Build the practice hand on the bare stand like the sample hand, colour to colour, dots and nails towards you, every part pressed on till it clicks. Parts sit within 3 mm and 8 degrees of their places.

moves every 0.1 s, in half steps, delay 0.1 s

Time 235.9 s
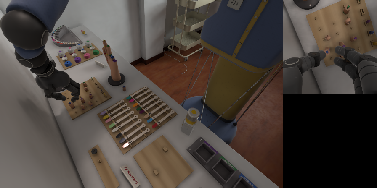C549 R411626355492598520597504522020t500478676i515521678m485521678e467495428

R498512492
hold
hold
hold
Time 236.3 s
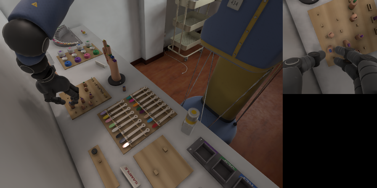C549 R410629354490598519597505524020t500478676i515521678m485521678e467499426

R502506501
R503516502497498501500
R503524502
R502526501
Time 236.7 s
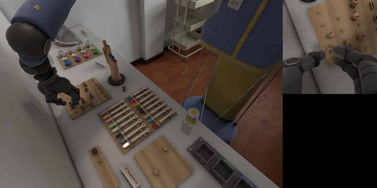C549 R410632354490598518597505525020t500478676i515521678m485521678e466500427

R501520498
R503510499e494526490
R504502500e494522494
Re497516494
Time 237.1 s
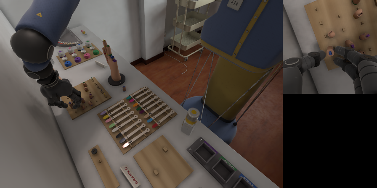C549 R410636354490598518597505525020t500478676i515521678m485521678e465504427

hold
R503496499t500504500i500496500m500497500
Rt500505500m500496500
Rt500505500i500496500m500496500
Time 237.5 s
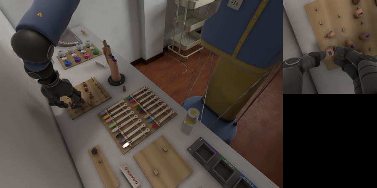C549 R410636354490598518597506525017t500480676i515519678m485519678e465504427

Rt500505500i500496500m500496500
Rt500499500i500501500m500496500
Rt500499500m500496500
Rm500496501
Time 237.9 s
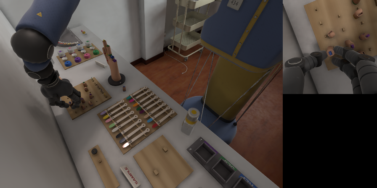C549 R410636354490598518597506525011t500482677i515518678m485515678e465504427

Rm500496500
Rm500495500
Rt500502500i500499500m500499500
Rt500505498i500497499m500498499
